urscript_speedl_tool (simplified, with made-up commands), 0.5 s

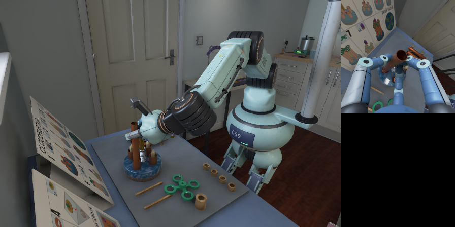R -98 329 552, -60 54 58, 71 4 70, 11, tips 0 -23 146, 8 5 143, -6 6 143. Base. Camera 509, 1 43 90, 100 -1 0

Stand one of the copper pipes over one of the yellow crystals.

speedl(in_tool([-0.021, 0.001, 0.014, 0.00, 0.00, 0.00]), a=5)
rq_move(242)
set_thumb([0.000, 0.000, 0.000])
set_index([0.000, 0.000, 0.000])
set_middle([0.000, 0.000, 0.000])
set_base([0.000, 0.000, 0.000])
